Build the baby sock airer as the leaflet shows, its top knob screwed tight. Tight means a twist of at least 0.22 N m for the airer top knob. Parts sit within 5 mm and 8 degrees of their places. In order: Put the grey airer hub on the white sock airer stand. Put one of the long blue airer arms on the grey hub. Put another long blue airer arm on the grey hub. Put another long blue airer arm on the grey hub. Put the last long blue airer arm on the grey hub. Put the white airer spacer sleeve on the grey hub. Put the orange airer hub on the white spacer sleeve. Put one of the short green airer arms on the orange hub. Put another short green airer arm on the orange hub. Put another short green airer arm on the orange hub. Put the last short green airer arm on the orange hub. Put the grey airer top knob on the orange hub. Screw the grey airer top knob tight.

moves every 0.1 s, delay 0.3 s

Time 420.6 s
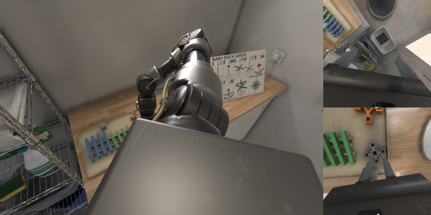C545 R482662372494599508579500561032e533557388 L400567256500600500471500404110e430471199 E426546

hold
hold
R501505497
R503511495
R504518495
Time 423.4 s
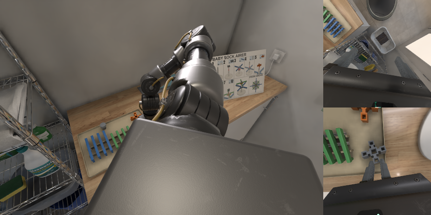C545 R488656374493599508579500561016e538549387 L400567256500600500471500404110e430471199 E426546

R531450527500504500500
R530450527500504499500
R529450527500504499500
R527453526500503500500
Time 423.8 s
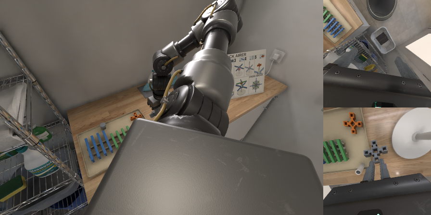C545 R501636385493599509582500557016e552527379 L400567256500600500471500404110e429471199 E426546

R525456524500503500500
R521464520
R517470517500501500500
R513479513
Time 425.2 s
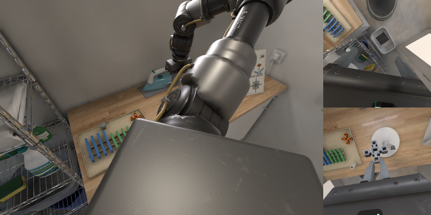C545 R519607402494599509585500553016e565506362 L400567256500600500471500404110e429471199 E426546

R501499500502500501500
R503499500504500502500
R506499502507500505500
R509498503511500507500
R512498504514500509500
R514497505517500511500
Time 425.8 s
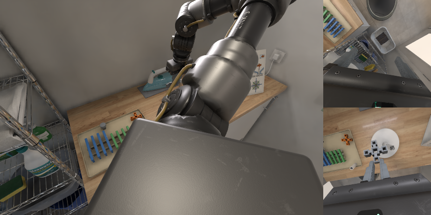C545 R520607402491599514585500553016e568506360 L400567256500600500471500404110e430471199 E426546

R515497506518499512500
R517496507518500511500
R516496507516500510500
R515497506515500509500
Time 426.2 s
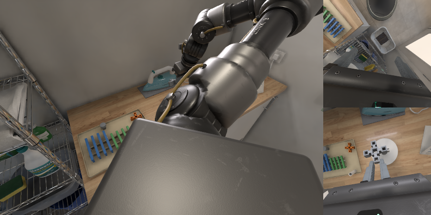C545 R525606404477591535584501554016e583510348 L400567256500600500471500404110e430471199 E426546

R513499505513501508500
R511501504511501506500e515515479
R507504503507501503500e507508490
R505507502503501501500e503506497
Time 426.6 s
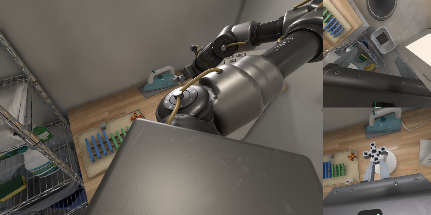C545 R530606406465578552584501554016e596521334 L400567256500600500471500404110e429471199 E426546

hold
R503503503
hold
hold
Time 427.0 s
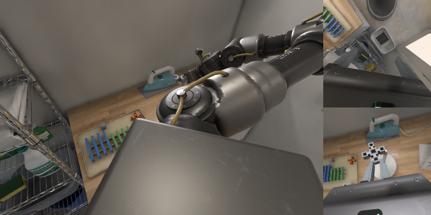C545 R531607406463573557584501554016e598524331 L400567256500600500471500404110e430471199 E426546

hold
R501502502
R502504502
R502505502
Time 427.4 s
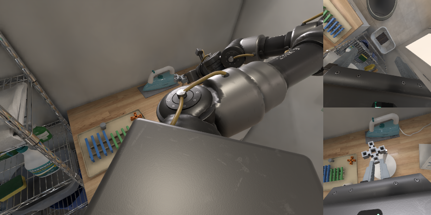C545 R531607407463573557584501554016e598524331 L400567256500600500471500404110e430471199 E426546

R503506502
R502507502
R502507502
R502507502
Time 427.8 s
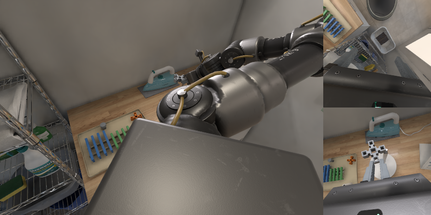C545 R531609406463573557584501554016e598526331 L400567256500600500471500404110e430471199 E426546

R502507503
R502507503
R502507503e498500504
R502506503e497497505
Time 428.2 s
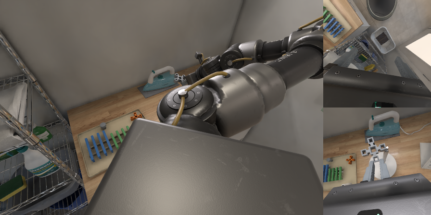C545 R532611406463573557584501554016e599528332 L400567256500600500471500404110e430471200 E426546

Re498497504
hold
hold
hold
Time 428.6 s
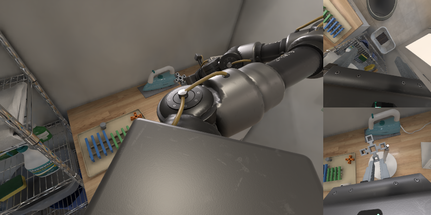C545 R531613406463573557584501554016e598528333 L400567256500600500471500404110e430471199 E426546

R502506504e498500504
R502512503e496501508
R502522503e494501514
R502529502e491501520
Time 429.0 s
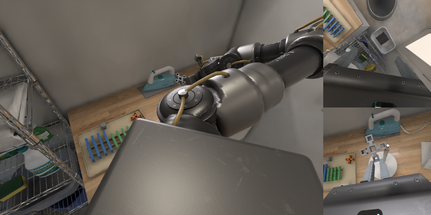C545 R531614406463573557584501554016e598528333 L400567256500600500471500404110e430471200 E426546

R502533500e488503524
R500530499e492508519
R500519498e496510510
Re499505503
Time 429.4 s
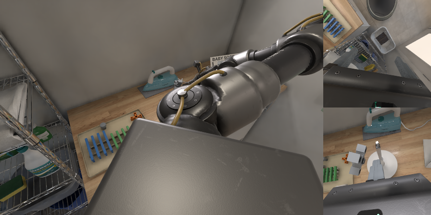C545 R532624406463573557585500553000e595529340 L400567256500600500471500404110e429471199 E426546

hold
hold
hold
hold
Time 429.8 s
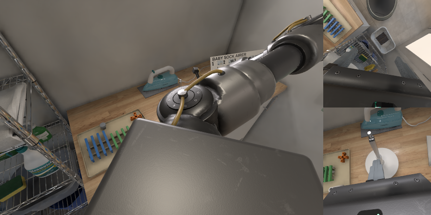C545 R532629406464573557585500553000e594532342 L400567256500600500471500404110e429471199 E426546

hold
hold
hold
hold
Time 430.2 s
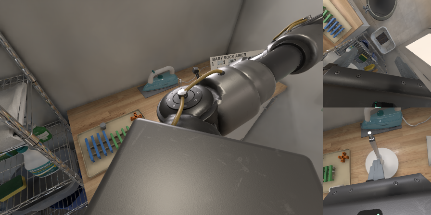C545 R532629406464573557584500553000e594532342 L400567256500600500471500404110e429471199 E426546

hold
hold
hold
hold
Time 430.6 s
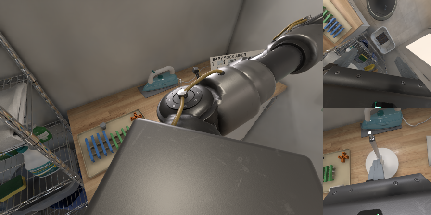C545 R532629406464573557584500554000e594532343 L400567256500600500471500404110e429471199 E426546

hold
hold
hold
hold
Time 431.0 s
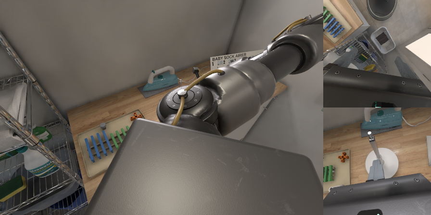C545 R532629406464573557584500554000e594532342 L400567256500600500471500404110e429471199 E426546

R506500497499502499532 L500506498500496500460
R514500493497506498500 L499515495500492500460
R527501487493511496500 L498530490500484500460
R538501480490516495500e491468498 L497543486500477500460e467521495
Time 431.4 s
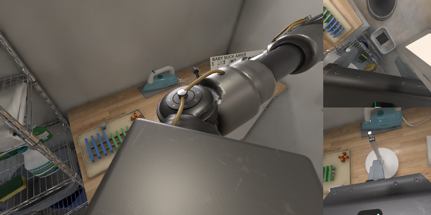C545 R532629406464574557585500553000e594531342 L400568256500600500473500404110e429471199 E426546

R549502474487520494500e485459501 L496555483500470500460e452534491
R554503469485523494500e478456506 L494562481500466500461e444546488
R556505466483525496500e477461508 L494566480500464500500e448551490
R556507463483527497500 L495566480500464500500e456551493
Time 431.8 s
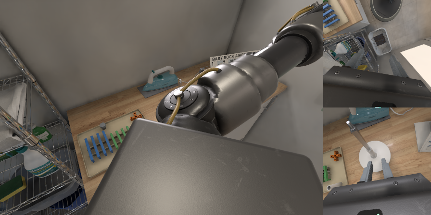C545 R546630398480583553594500534032e590520341 L399584251500600500502500400060e416480197 E426546

R557510461483529499500 L497566480500463501500e459556493
R555512459484529500500 L499564480500464501500
R555514457484530502500 L500565479500464501500e467563491
R551514456485530503500 L501564479500464501500e472564489
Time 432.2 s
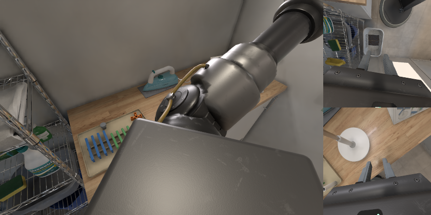C545 R569632383500594535600501498032e585508342 L397611243500600500551500414036e398501194 E426546

R547513457486529504500 L504565479500464500500e477567488
R542512460487526505500 L506565478500464500500e482569485
R535510467490522506500 L510564478499465501500e486574481
R527508475493517505500 L513563478499466501500e493571483
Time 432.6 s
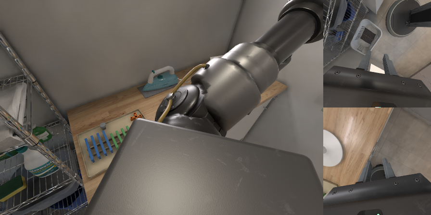C545 R590638366506599514590500457032e587509339 L397637235500600499587500450036e385527190 E426546

R519505483495512503500 L517562478498466501500e499564488
R512504490496507502500 L519563477498465501500e503562486
R505501496498503501500 L521561478498467500500e509567481
L524561477498467500500
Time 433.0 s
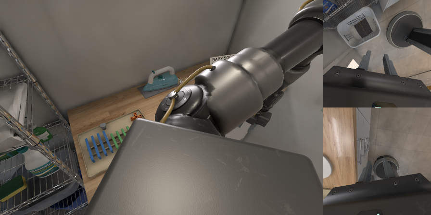C545 R601642355501600502576500435032e592512334 L402664226500600498600499497036e382556184 E426546

L525559477499467500500
L528558478499467500500
L532557479499467499500
L535553482499468499500
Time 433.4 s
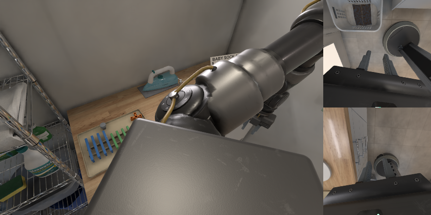C545 R603642353500600500574500433032e593513333 L412688217502600495590500543036e387581177 E426546

L539550483499468498500
L543547486499468498500
L546543489499469498500
L550538491499470498500e533537489
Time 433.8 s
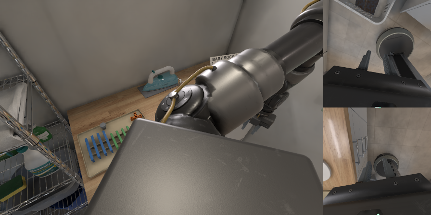C545 R603642353500600500574500433032e592513333 L425711209507600495561500579036e397602170 E426546

L553533493499472498500
L556529496500472498500
L557525499500474498500
L558522500500475498500
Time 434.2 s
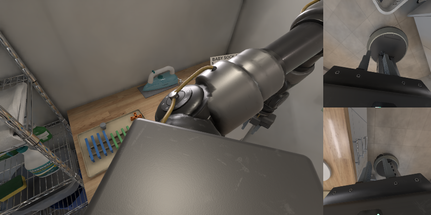C545 R603642354500600500574500433032e592513333 L443725205511599497527500596036e407614166 E426546

L559520501501475498500
L558520501501475498500e541523491
L556518501501477498500
L552516502501480499500
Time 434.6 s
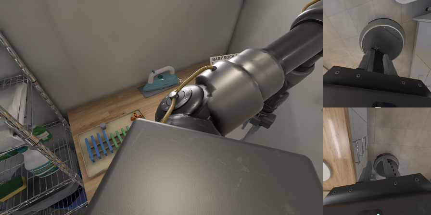C545 R603642353500600500574500433032e592513333 L469737204515599502486501599036e427630160 E426546

L547512503501485499500
L539508504501490500500
L532505503501495500500
L527504502500497500500
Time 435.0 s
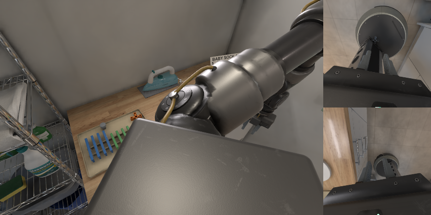C545 R603642353500600500574500433032e592513333 L490743204516599507459500591036e443638158 E426546

L521502502500498500500
L514501502
L507501501
hold
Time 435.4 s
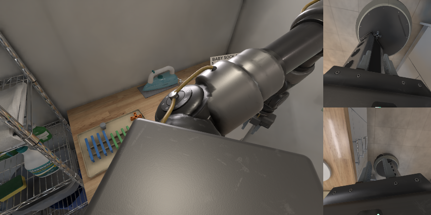C545 R603642353500600500574500433032e592513333 L502745205515598508453500588036e452640159 E426546

hold
hold
R500501500 L500500500
R500504500e500504500 L500503500e498503501
R500508500e500508500 L500508500e498507501
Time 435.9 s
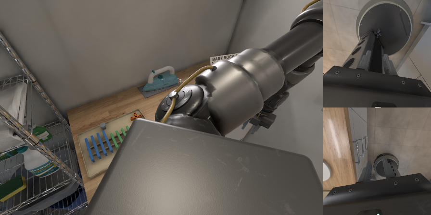C545 R603642353500600500574500433032e592513333 L504745205515599508453500588036e453641160 E426546

R500512500e500512500 L500512500e499512501
R499515500e500515500 L500515500e499516500
R500519500e500519500 L500519500e499520500
R500523499e500523500 L500523500e500522500
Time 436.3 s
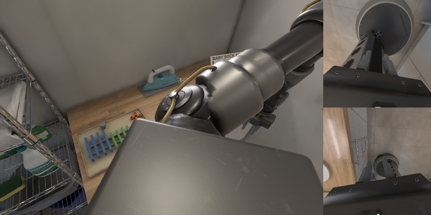C545 R603642354500600500574500433032e592513333 L504745205515598508453500588036e453641160 E426546

R500526499e501526501 L500527499e502523501
R500527500e501526501 L500527500e503523502
R500525501e501525500 L500525500e502522501
R500522500e500522500 L500522500e500522500
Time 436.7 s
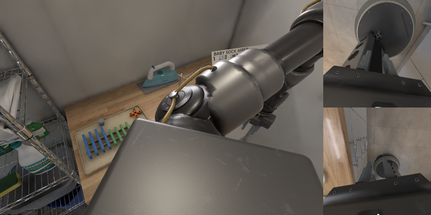C545 R603643353500600500574500433032e593514333 L504746206515598508453500588036e453641160 E426546

R499521500e500521500 L500522499e499522499
R499522499e500522500 L500522499e499523499
R500522500e500523500 L500522499e500522500
R501522500e500522500 L500521500e500522500
